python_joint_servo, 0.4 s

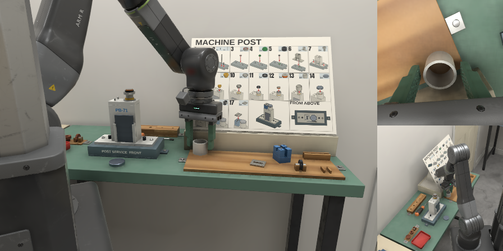R joints 68 34 100 0 46 -17, 157 -416 36, 0 0 -100, 78 62 0, 54. Torso joints 384. Camera -490 -96 303, 88 -39 -28, -40 -91 -1
arm.servo_j([1.188, 0.594, 1.754, -0.001, 0.794, -0.291])
arm.gripper.move(0.054)
torso.move(0.384)

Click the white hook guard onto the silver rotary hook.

arm.servo_j([1.188, 0.593, 1.756, -0.001, 0.793, -0.291])
arm.gripper.move(0.032)
